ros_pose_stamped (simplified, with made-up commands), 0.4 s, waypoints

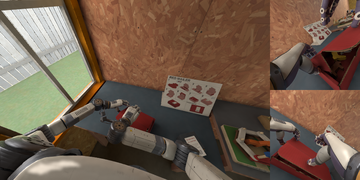R 405 126 200, 35 -5 -94, 92 -15 35, 77, tips 15 1 125, 21 93 125, 4 93 125, -13 94 122, -28 95 107. L 488 211 99, 11 -54 -84, -63 61 -48, 50, tips 15 -15 123, 21 -79 125, 4 -81 125, -13 -81 122, -27 -83 109. Camera 125 21 749, 67 20 -72, 28 -96 0
right_pose: {position: {x: 0.4053, y: 0.1257, z: 0.1995}, orientation: {x: 0.750, y: 0.637, z: 0.118, w: 0.135}}
right_gripper: {position: 0.0768}
right_thumb: {thumb_x: 0.0153, thumb_y: 0.0013, thumb_z: 0.1249}
right_index: {index_x: 0.0212, index_y: 0.0931, index_z: 0.1255}
right_middle: {middle_x: 0.0040, middle_y: 0.0930, middle_z: 0.1250}
right_ring: {ring_x: -0.0126, ring_y: 0.0941, ring_z: 0.1216}
right_little: {little_x: -0.0278, little_y: 0.0953, little_z: 0.1069}
left_pose: {position: {x: 0.4881, y: 0.2111, z: 0.0991}, orientation: {x: 0.340, y: -0.896, z: 0.283, w: 0.046}}
left_gripper: {position: 0.0499}
left_thumb: {thumb_x: 0.0146, thumb_y: -0.0147, thumb_z: 0.1231}
left_index: {index_x: 0.0210, index_y: -0.0786, index_z: 0.1252}
left_middle: {middle_x: 0.0039, middle_y: -0.0805, middle_z: 0.1255}
left_ring: {ring_x: -0.0128, ring_y: -0.0809, ring_z: 0.1217}
left_little: {little_x: -0.0271, little_y: -0.0828, little_z: 0.1090}

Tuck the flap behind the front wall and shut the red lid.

right_pose: {position: {x: 0.3861, y: 0.1310, z: 0.1518}, orientation: {x: 0.752, y: 0.640, z: 0.101, w: 0.121}}
right_gripper: {position: 0.0786}
right_thumb: {thumb_x: 0.0150, thumb_y: -0.0001, thumb_z: 0.1238}
right_index: {index_x: 0.0213, index_y: 0.0936, index_z: 0.1256}
right_middle: {middle_x: 0.0040, middle_y: 0.0932, middle_z: 0.1250}
right_ring: {ring_x: -0.0126, ring_y: 0.0943, ring_z: 0.1216}
right_little: {little_x: -0.0277, little_y: 0.0953, little_z: 0.1070}
left_pose: {position: {x: 0.4873, y: 0.2121, z: 0.0900}, orientation: {x: 0.338, y: -0.896, z: 0.283, w: 0.046}}
left_gripper: {position: 0.0633}
left_thumb: {thumb_x: 0.0085, thumb_y: -0.0022, thumb_z: 0.1210}
left_index: {index_x: 0.0210, index_y: -0.0791, index_z: 0.1262}
left_middle: {middle_x: 0.0039, middle_y: -0.0804, middle_z: 0.1255}
left_ring: {ring_x: -0.0128, ring_y: -0.0811, ring_z: 0.1217}
left_little: {little_x: -0.0271, little_y: -0.0820, little_z: 0.1089}
